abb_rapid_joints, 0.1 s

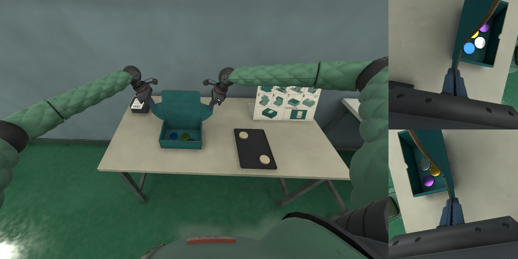R joints 88 54 -105 103 94 -56 -30, 784 -248 978, 9 33 -94, 97 -25 0, 2. L joints 71 32 -78 84 90 -78 -56, 864 68 977, -9 -33 -94, -97 25 0, 2. Torso joints 795. Base. Head -12 48. Camera 144 -19 1552, 65 -14 -75, -21 -98 0
T_ROB_R: MoveAbsJ [87.8,54.0,-104.7,103.1,94.4,-56.2,-29.6], vmax, fine, tool0;
T_ROB_R: g_MoveTo 1.9;
T_ROB_L: MoveAbsJ [70.8,32.1,-78.1,84.1,89.8,-77.9,-55.9], vmax, fine, tool0;
T_ROB_L: g_MoveTo 2.2;
Set_torso [795.1];
Set_base [0.0,0.0,0.0];
Set_head [-12.1,48.0];

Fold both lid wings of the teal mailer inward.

T_ROB_R: MoveAbsJ [87.6,53.9,-104.8,103.0,94.2,-55.9,-29.1], vmax, fine, tool0;
T_ROB_R: g_MoveTo 0.5;
T_ROB_L: MoveAbsJ [70.7,32.2,-78.1,84.3,89.6,-77.6,-54.8], vmax, fine, tool0;
T_ROB_L: g_MoveTo 0.0;
Set_base [-0.1,-0.1,0.0];
